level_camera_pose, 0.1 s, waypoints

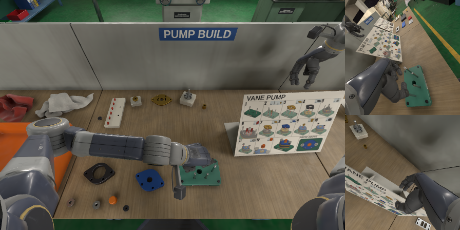R 494 401 452, 1 88 -47, -2 47 88, 40, tips 15 20 124, 24 75 125, 6 74 125, -10 40 66, -21 39 60. L 92 559 180, 8 100 3, -96 9 -26, 12, tips 17 -28 106, 17 -66 108, 7 -44 74, -9 -40 66, -21 -39 59. Base. Head 0 53. Camera 705, 0 80 60, 100 0 0
R623600363501588453498547588040t500500500i500500500m500500500r500500500l500500500 L523640295508600503404509474012t500500500i500500500m500500500r500500500l500500500 B500500500 E500500

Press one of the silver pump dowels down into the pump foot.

Rt501501500 L523642295508600503404509474012 E502499
